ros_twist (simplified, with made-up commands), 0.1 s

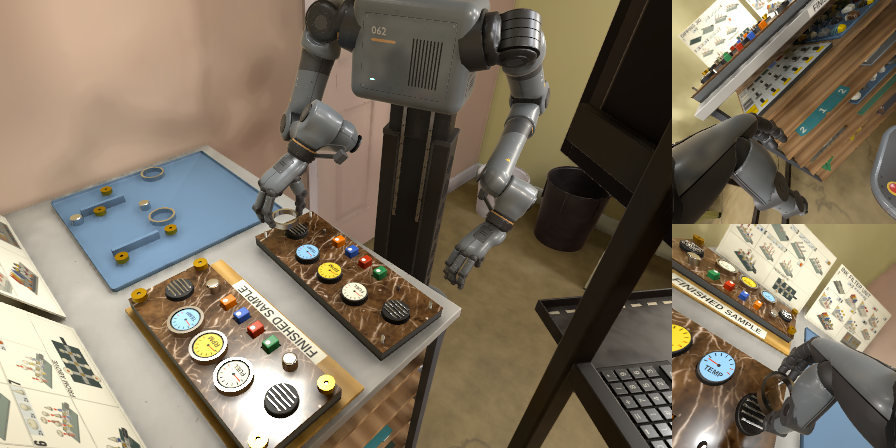R 469 -137 960, 1 -2 -100, 87 -50 2, 55, tips 16 5 124, 26 77 125, 6 77 124, -13 42 57. L 251 251 783, 0 0 -100, -87 50 0, 80, tips 17 2 123, 28 -94 124, 6 -95 125, -17 -96 121. Base. Camera 1131 313 1533, -72 -35 -60, -44 90 1

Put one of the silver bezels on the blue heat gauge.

right_twist: {linear: {x: 0.077, y: 0.198, z: -0.005}, angular: {x: 0.03, y: -0.01, z: 0.16}}
right_gripper: {position: 0.040}
right_thumb: {thumb_x: 0.000, thumb_y: 0.000, thumb_z: 0.000}
right_index: {index_x: 0.000, index_y: 0.000, index_z: 0.000}
right_middle: {middle_x: 0.000, middle_y: 0.000, middle_z: 0.000}
right_ring: {ring_x: 0.000, ring_y: 0.009, ring_z: -0.003}
left_twist: {linear: {x: 0.000, y: 0.000, z: 0.000}, angular: {x: 0.00, y: 0.00, z: 0.00}}
left_gripper: {position: 0.080}
left_thumb: {thumb_x: 0.000, thumb_y: 0.000, thumb_z: 0.000}
left_index: {index_x: 0.000, index_y: 0.000, index_z: 0.000}
left_middle: {middle_x: 0.000, middle_y: 0.000, middle_z: 0.000}
left_ring: {ring_x: 0.000, ring_y: 0.000, ring_z: 0.000}
cmd_vel: {linear: {x: 0.000, y: 0.000}, angular: {z: 0.00}}
